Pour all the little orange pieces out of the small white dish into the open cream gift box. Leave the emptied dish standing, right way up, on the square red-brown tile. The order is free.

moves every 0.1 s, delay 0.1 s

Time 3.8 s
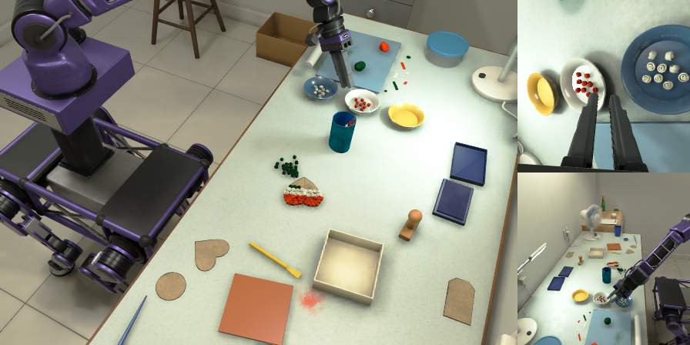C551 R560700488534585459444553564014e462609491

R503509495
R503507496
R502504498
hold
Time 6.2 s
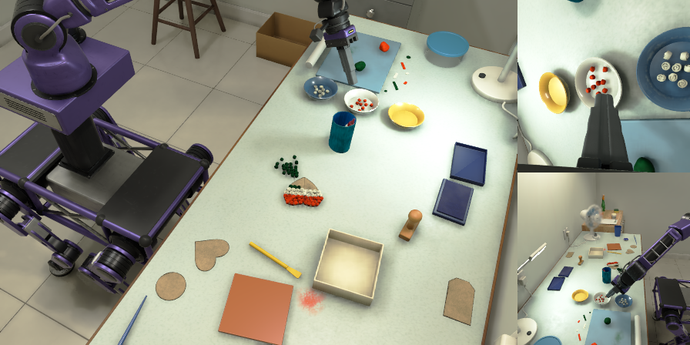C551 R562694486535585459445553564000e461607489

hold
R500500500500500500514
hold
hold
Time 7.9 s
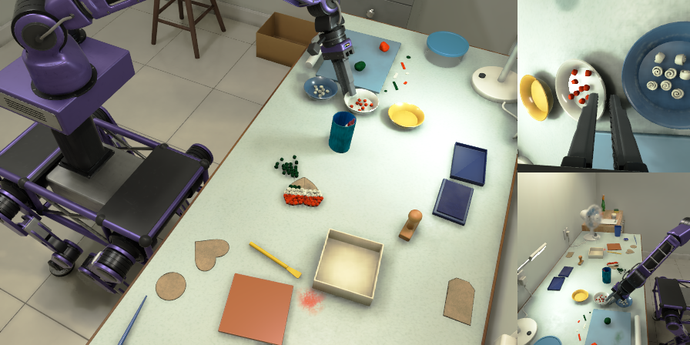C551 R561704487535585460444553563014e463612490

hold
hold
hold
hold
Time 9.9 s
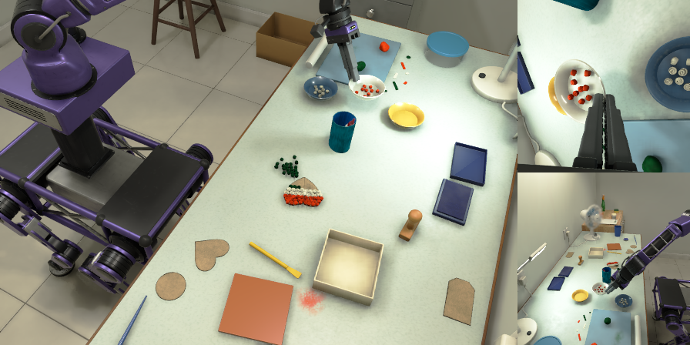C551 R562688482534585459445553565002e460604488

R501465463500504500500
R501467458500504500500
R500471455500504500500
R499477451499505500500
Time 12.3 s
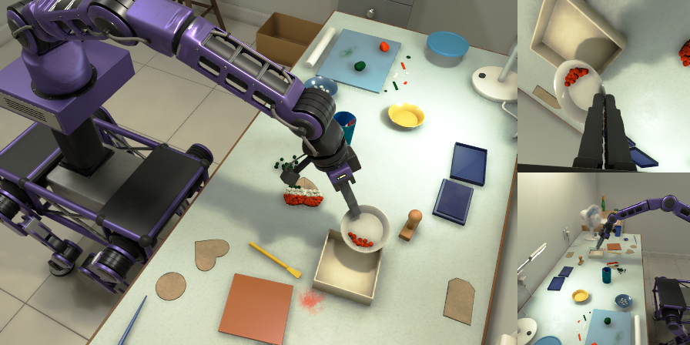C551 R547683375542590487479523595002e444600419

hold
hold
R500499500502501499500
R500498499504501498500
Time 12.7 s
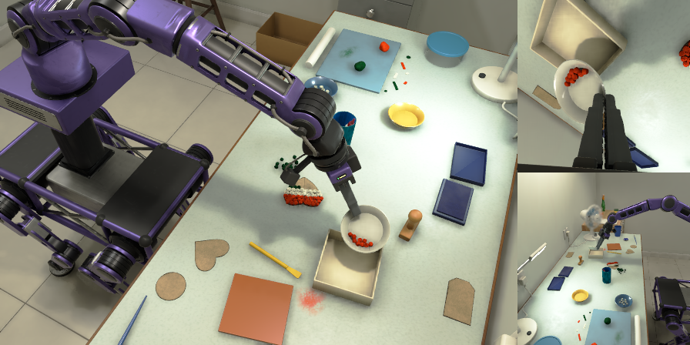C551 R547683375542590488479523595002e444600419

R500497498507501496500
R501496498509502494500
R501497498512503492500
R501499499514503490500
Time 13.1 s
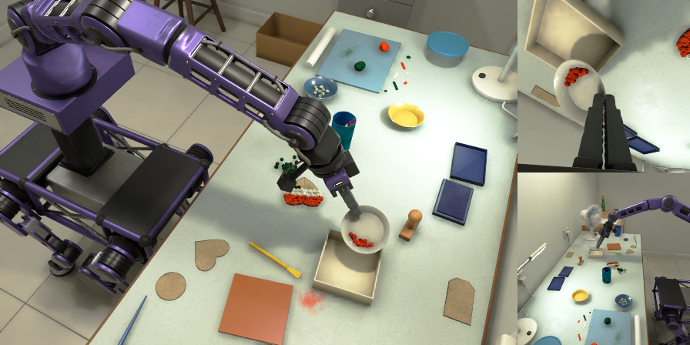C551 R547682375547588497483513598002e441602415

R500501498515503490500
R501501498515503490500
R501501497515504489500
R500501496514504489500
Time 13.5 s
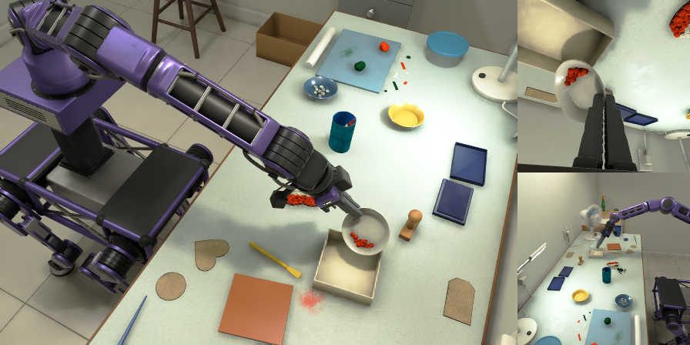C551 R547682374560579513489492599002e435607405

R499501496514503489500
R498499495514503489500
R497497493513503489500
R496496493512503489500
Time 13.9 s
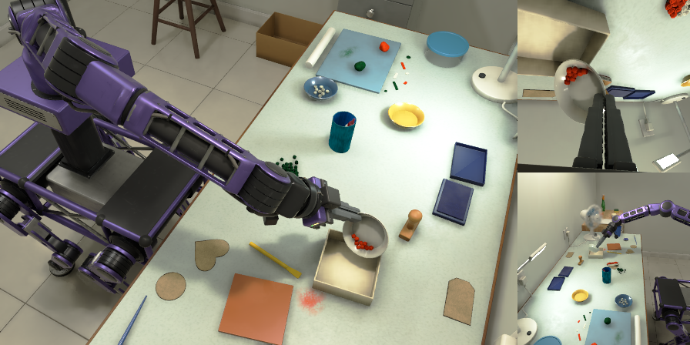C551 R547682372573564525491473596002e427614397

R496497494511503490500e481521484
R496497494511503491500e482521487
R496497494510503491500
R496498494509502491500
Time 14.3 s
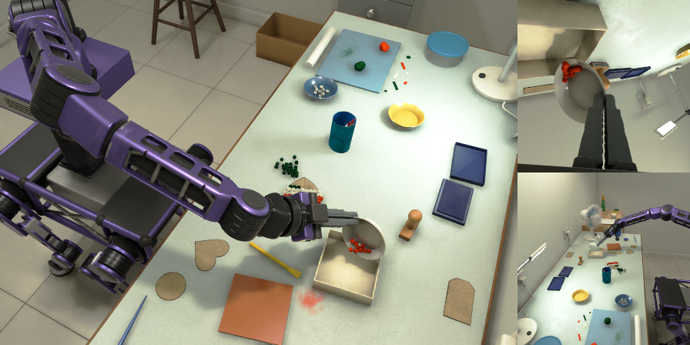C551 R545681369582548531491458590002e420623390

R496498495509502491500
R496499494509503491500
R495499494509503491500
R495499494509502491500
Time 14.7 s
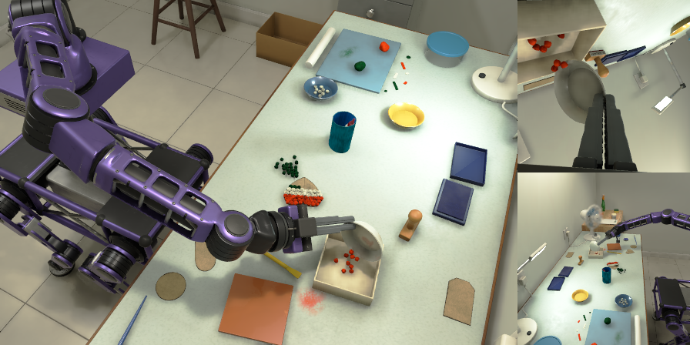C551 R543680366589532533488448584002e414632386

R495499495509502492500
R496500496508502492500
R497500496506502494500
R498501498503501496500
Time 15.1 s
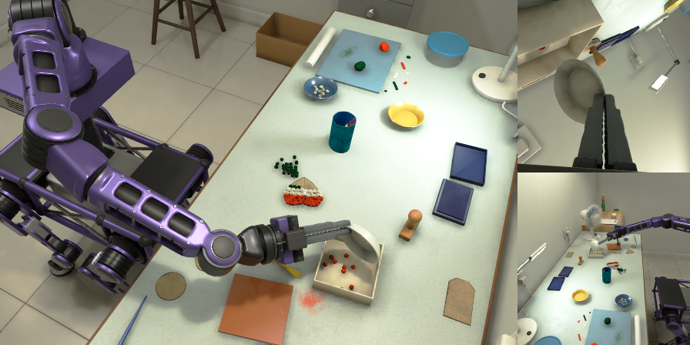C551 R541680364593517533484439578002e410641384

R499500500
R499500500501500499500
R500499500
hold
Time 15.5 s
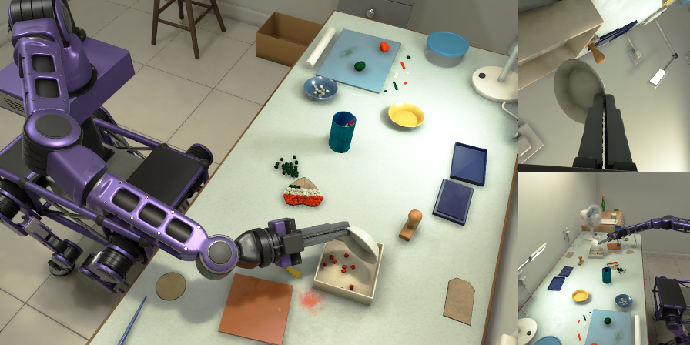C551 R541680364593514533482437576002e408644384

hold
R500500500498500502500
R499499500497500503500
R498497500494500506500
R498497499492501509500
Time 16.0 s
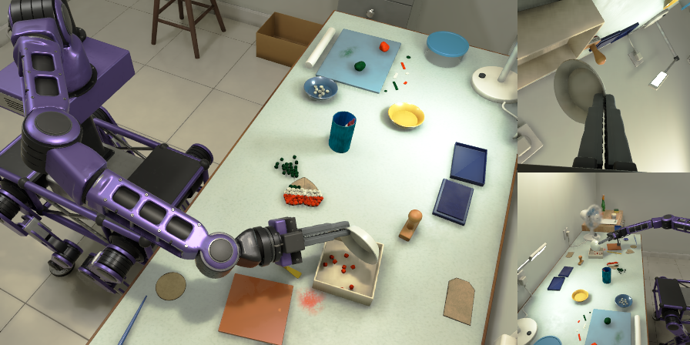C551 R541680364593517533484439578002e408642384

R496496500489501511500
R495497499488501513500
R493498498487501514500
R492499498487500514500
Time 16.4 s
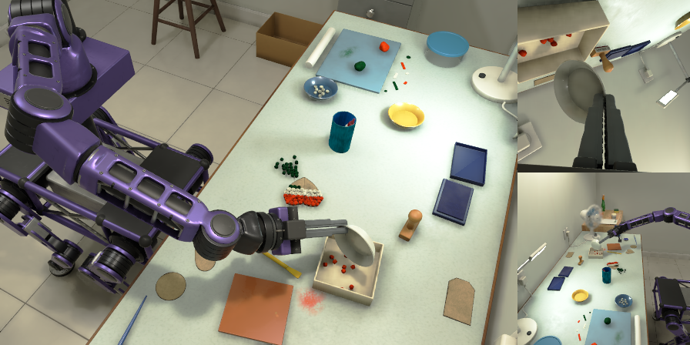C551 R539678364589536527494450586002e408628384

R491500497488500514500
R490501496488501514500
R489502495487501513500
R487503494487501514500
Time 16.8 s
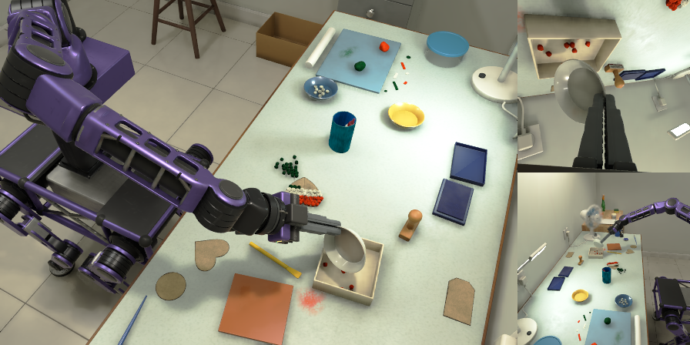C551 R535678362580558518503467594002e412611389

R486504494488501514500
R486504494488501514500
R484505493488501514500
R483506493487501514500
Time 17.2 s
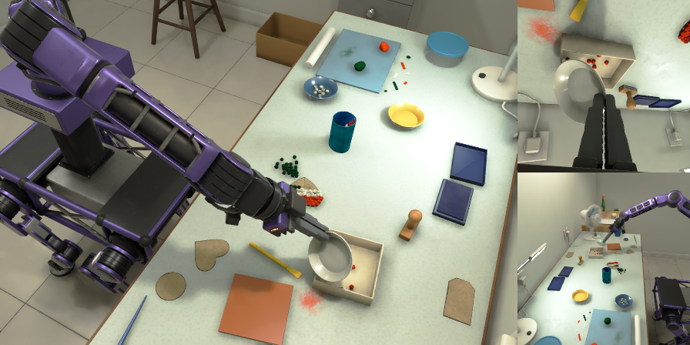C551 R529680359566575504509487599002e417598398

R481506492487501514500
R481507492488501514500
R480507491488501515500
R479509491488501515500
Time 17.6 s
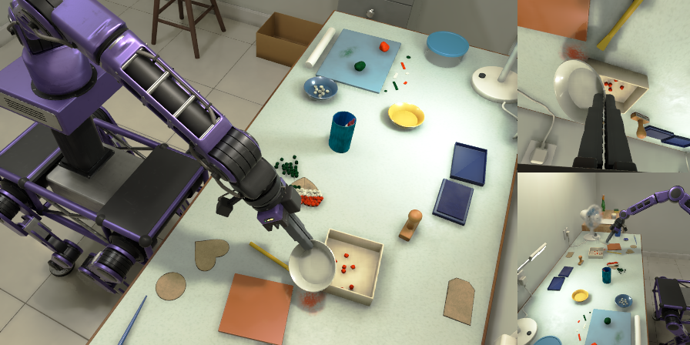C551 R521683356549586487511508599002e424590408

R479509490488501514500
R478510490488501514500
R478511490488501515500
R479511490488501515500
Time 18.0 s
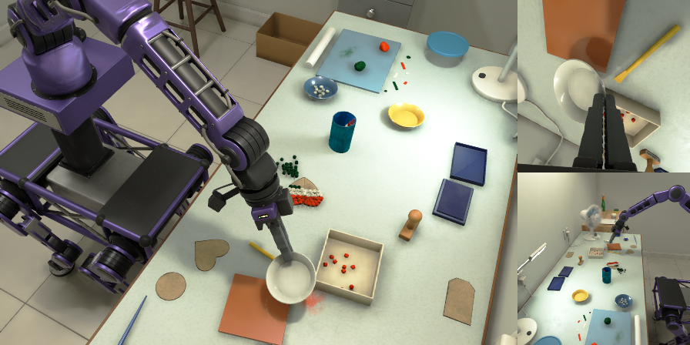C551 R512687351530591471509528596002e432587417

R479514491488501515500
R479516492488501514500
R482518492489501512500
R485518493491501510500
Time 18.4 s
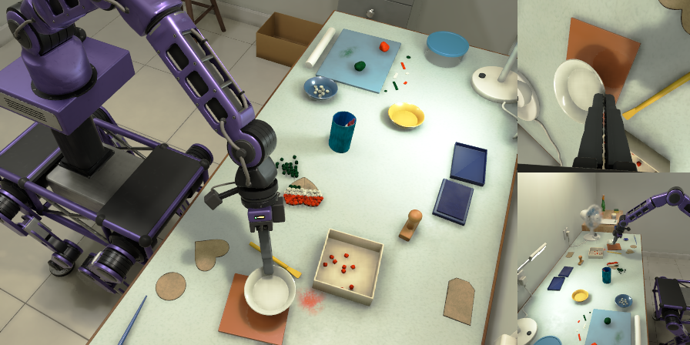C551 R503693347510588454502546589002e442589426

R491516496495500506500
R496513498
R498508500
hold
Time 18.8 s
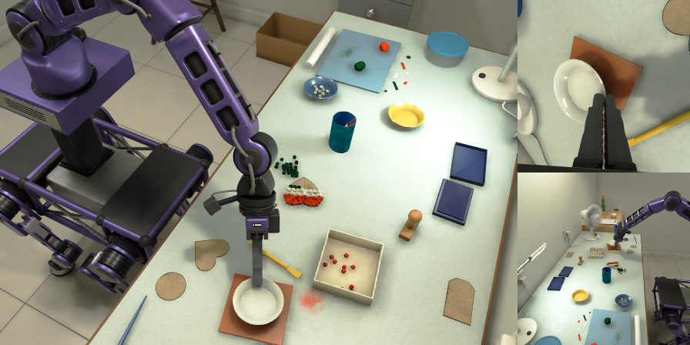C551 R498700345501585447497553585002e447594430

hold
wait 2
R500501500
R500503500
R500504500
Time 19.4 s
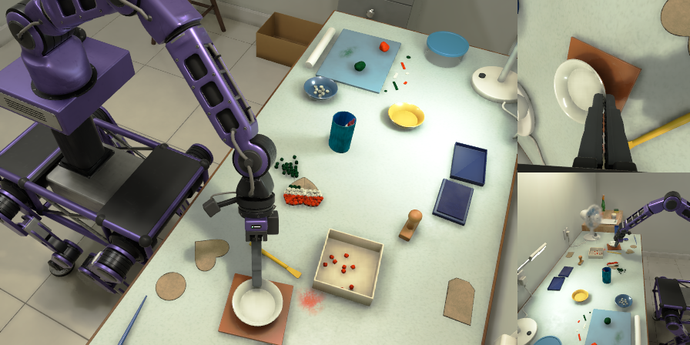C551 R498701345501585447497553585002e448595430

R500503500
R500503500
R500503500
R500503500
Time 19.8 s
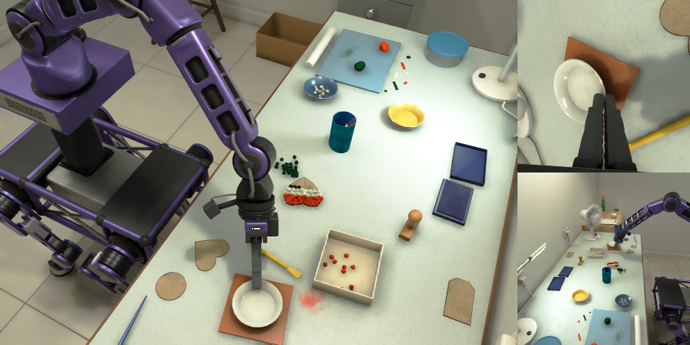C551 R498702345501585447497553585002e448596430

R500503500
R500504500
R500500500
hold
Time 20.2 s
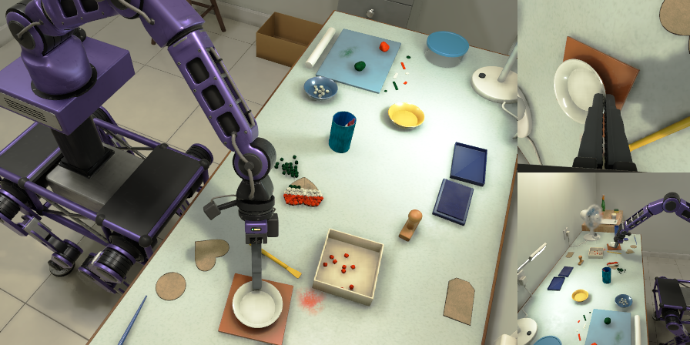C551 R498703345502584446497554584002e448596430

hold
hold
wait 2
R500500500500500500512
hold
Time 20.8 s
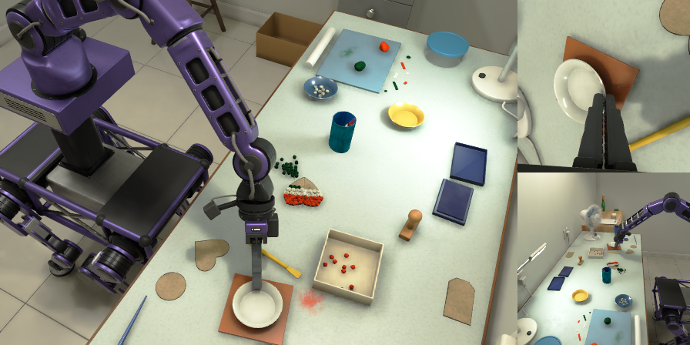C551 R498703345502585447497553585002e448596430

hold
hold
R500498501
R500494504
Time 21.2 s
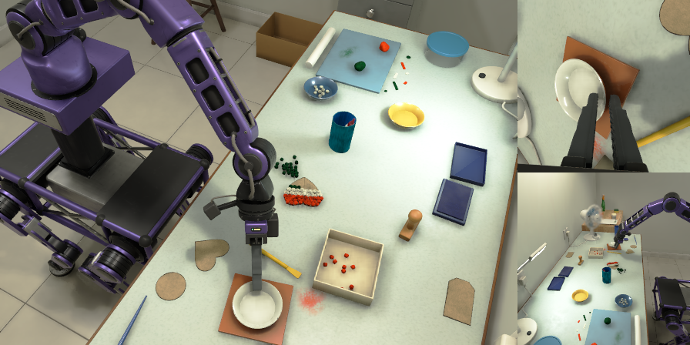C551 R498703345502585447497553585014e448596430

R500486508
R500477511
R500470513500500500540
R500465514500500500540
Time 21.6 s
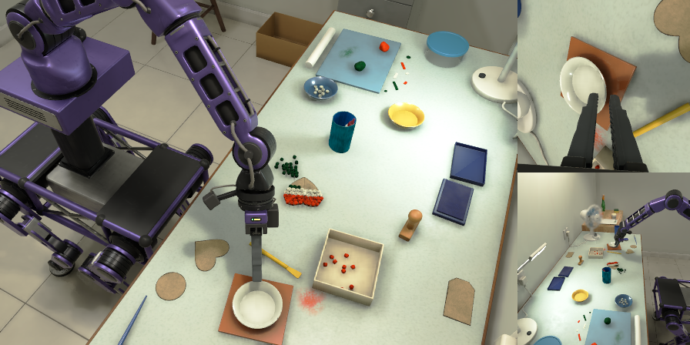C551 R498697348502585447497553585014e447591432

R500463513500500500540
R500464511500500501540
R500471508500500501527
R500480505
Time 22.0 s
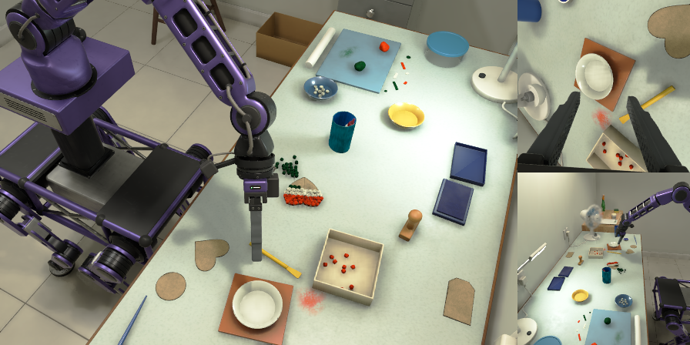C551 R498681353502584446497554584067e441581438

R500490502
hold
R500499500
hold
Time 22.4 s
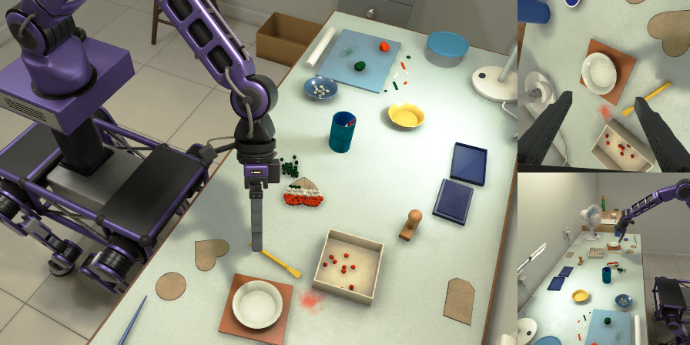C551 R498676355501584446497554584079e439578439

hold
hold
hold
hold
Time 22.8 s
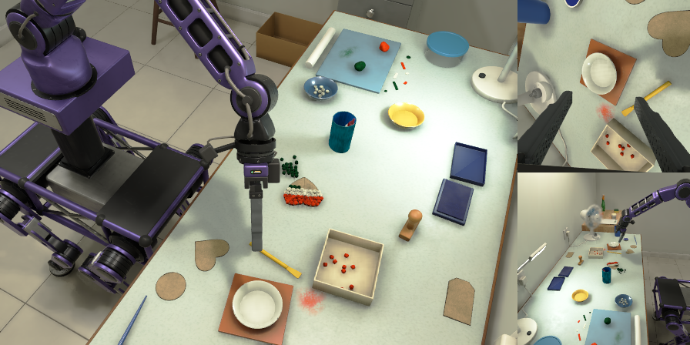C551 R498675355501584446497554584079e439578439

hold
hold
hold
hold
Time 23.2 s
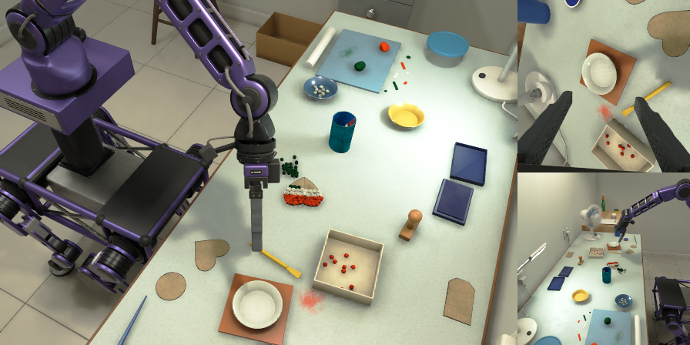C551 R498675355501584446497554584079e439578439

done
